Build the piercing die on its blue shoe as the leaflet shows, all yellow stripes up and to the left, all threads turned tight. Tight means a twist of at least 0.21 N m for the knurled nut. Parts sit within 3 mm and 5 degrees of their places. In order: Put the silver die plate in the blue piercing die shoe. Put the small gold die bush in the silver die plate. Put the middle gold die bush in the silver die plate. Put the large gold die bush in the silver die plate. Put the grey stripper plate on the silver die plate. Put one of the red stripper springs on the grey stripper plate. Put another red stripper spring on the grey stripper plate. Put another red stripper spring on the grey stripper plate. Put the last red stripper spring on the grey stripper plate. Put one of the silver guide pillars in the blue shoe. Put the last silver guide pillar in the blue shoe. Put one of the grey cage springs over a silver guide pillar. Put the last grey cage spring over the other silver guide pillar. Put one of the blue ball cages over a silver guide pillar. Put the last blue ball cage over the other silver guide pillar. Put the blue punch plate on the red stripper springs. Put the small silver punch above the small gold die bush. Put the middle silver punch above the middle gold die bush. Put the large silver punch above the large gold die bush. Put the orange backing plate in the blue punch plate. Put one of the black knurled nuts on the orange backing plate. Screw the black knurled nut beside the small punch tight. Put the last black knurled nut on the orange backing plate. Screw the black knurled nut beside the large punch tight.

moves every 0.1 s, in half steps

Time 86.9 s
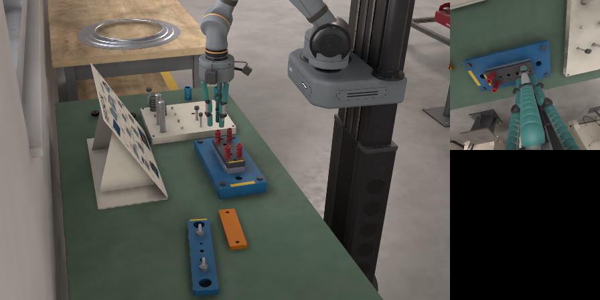C529 R493680628499600500427500569025e525559621

R449440543
R430462557500500498505
R421482567
R419494571
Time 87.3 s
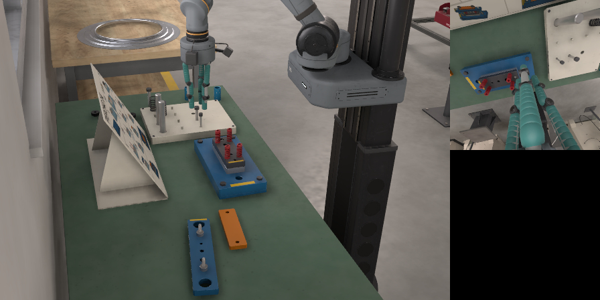C529 R478673640501600500428500569030e520558627

R419496571
R419496571
R419496569
R421498569
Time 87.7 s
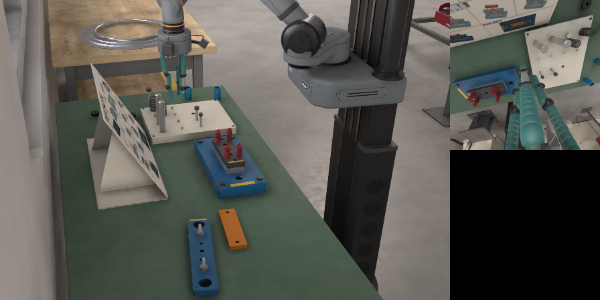C529 R461672656501600500428501569030e506563637

R423502567
R438508554e457534537
R460516533e470530524
R479514515e485518511
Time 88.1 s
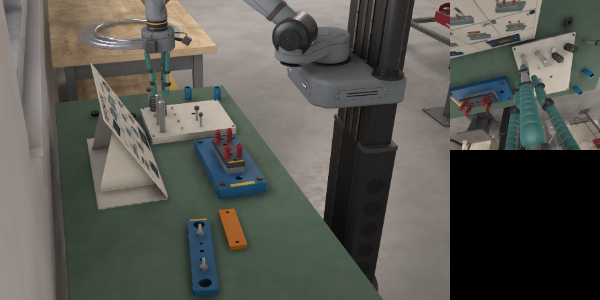C529 R449674666501600500428501569030e496571646

R494506506
R500502500
hold
hold
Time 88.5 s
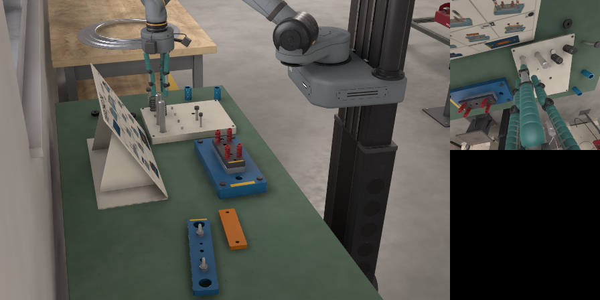C529 R449675666500600500428500569030e495571646

R500514500
R502530500
R502544500
R500550500
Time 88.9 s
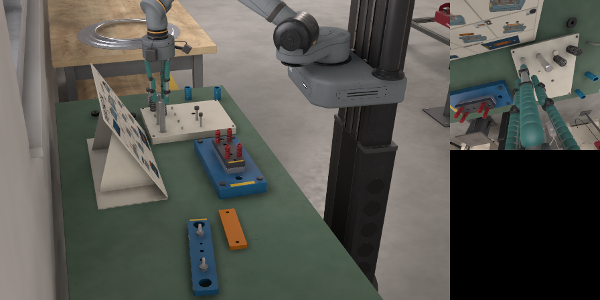C529 R449682666500600500428500569030e494574647

R500546500500500502500
R500536500500500502485
R500520500
R498508500
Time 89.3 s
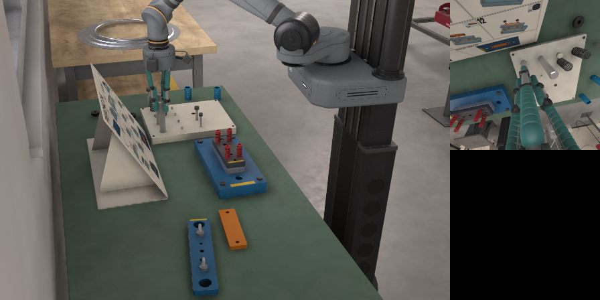C529 R449688666500600500428500569021e492579648

hold
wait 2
R500502500500500500493
R500502500500500500504
hold
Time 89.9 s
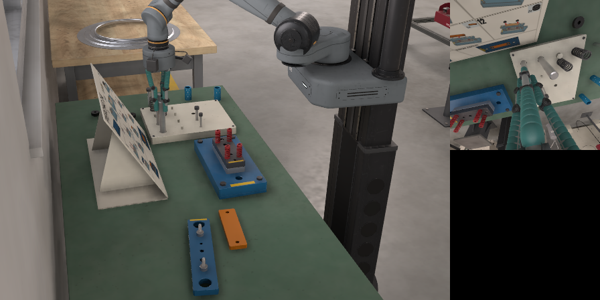C529 R449688666500600500428500569019e492579648

hold
R500490500
R500480500
R500470500
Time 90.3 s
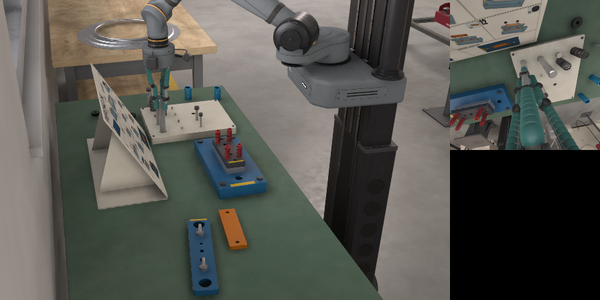C529 R449686666500600500428500569019e492578647

R502462500
R500458500
R502452496
R511434485500504500500
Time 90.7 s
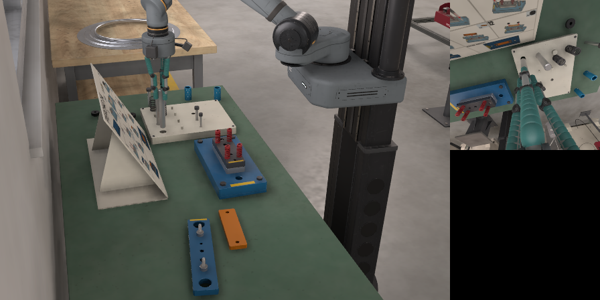C529 R449676666500600500428500569019e495572646

R526420470
R544426449500506500500
R557444430500506498500
R566464418500506498500
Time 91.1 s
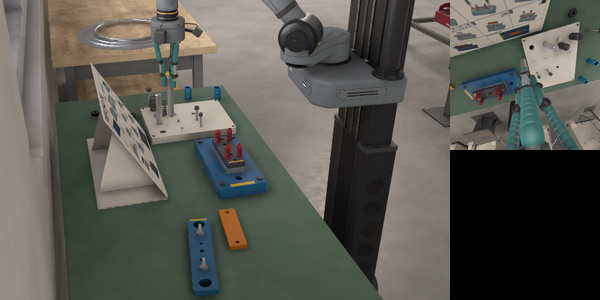C529 R457663656499600500431499572019e506561637

R568476414498506498500e568472443
R570482415498508498500
R570484415500508498500
R570486415500508498500
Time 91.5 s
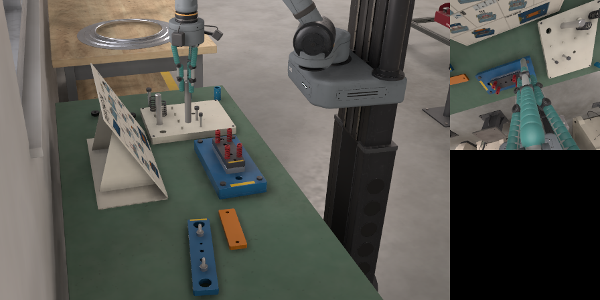C529 R474659634499600500435499576019e522555625

R568484414500508498500
R568484414500508498500
R570484417498506498500
R570484415498506498500
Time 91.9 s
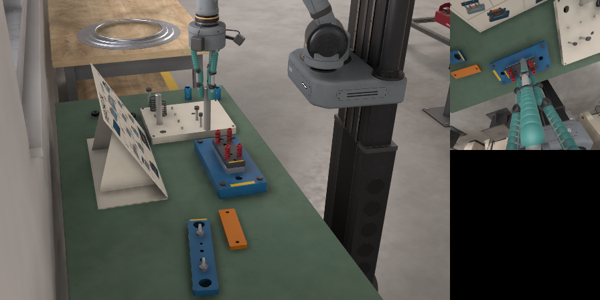C529 R489656616499600500440500580019e537550615

R568486414500508498500
R570492415500508498500
R568502416498506498500
R561526424498506500500
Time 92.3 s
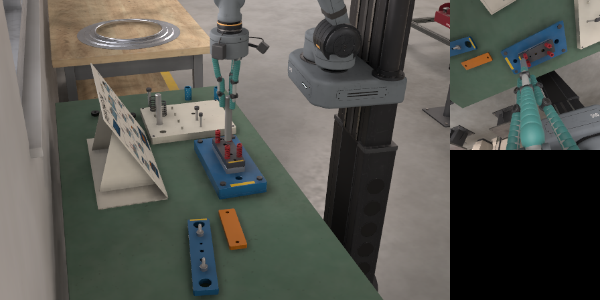C529 R504655597499600500444500583019e550547608

R552554437500506500500
R533580460500506498500
R513590481498506498500e456538475
R502574496e463536485
